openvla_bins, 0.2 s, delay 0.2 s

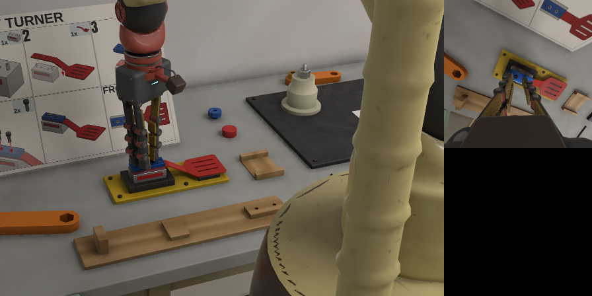R -139 9 1359, -2 86 50, 64 -37 67, 24. Camera 1594, 3 -86 -51

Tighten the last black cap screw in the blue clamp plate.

126 127 133 126 196 168 46
